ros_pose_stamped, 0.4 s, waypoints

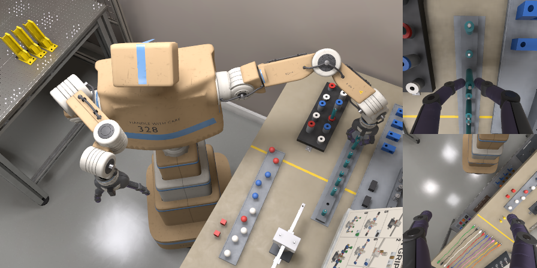R 388 -131 1257, 0 0 -100, 0 100 0, 126, tips 0 -74 146, 0 74 147. L 169 726 932, 0 0 -100, 56 83 0, 14, tips 0 15 146, 0 -15 147. Base. Camera 851 145 2365, -50 -1 -87, 12 99 -8
right_pose: {position: {x: 0.3877, y: -0.1309, z: 1.2573}, orientation: {x: 0.000, y: -1.000, z: 0.001, w: 0.001}}
right_gripper: {position: 0.1261}
right_thumb: {thumb_x: 0.0000, thumb_y: -0.0744, thumb_z: 0.1461}
right_index: {index_x: 0.0000, index_y: 0.0736, index_z: 0.1467}
left_pose: {position: {x: 0.1687, y: 0.7264, z: 0.9320}, orientation: {x: 0.295, y: 0.955, z: 0.000, w: 0.001}}
left_gripper: {position: 0.0141}
left_thumb: {thumb_x: 0.0000, thumb_y: 0.0154, thumb_z: 0.1464}
left_index: {index_x: 0.0000, index_y: -0.0152, index_z: 0.1471}
base: {forward: 0.0000, left: 0.0000, turn_left: 0.000}

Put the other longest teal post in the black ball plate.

right_pose: {position: {x: 0.3872, y: -0.1312, z: 1.2573}, orientation: {x: 0.000, y: -1.000, z: 0.001, w: 0.001}}
left_pose: {position: {x: 0.1683, y: 0.7263, z: 0.9321}, orientation: {x: 0.295, y: 0.955, z: 0.000, w: 0.001}}
left_gripper: {position: 0.0000}
left_thumb: {thumb_x: 0.0000, thumb_y: 0.0024, thumb_z: 0.1410}
left_index: {index_x: 0.0000, index_y: 0.0053, index_z: 0.1380}
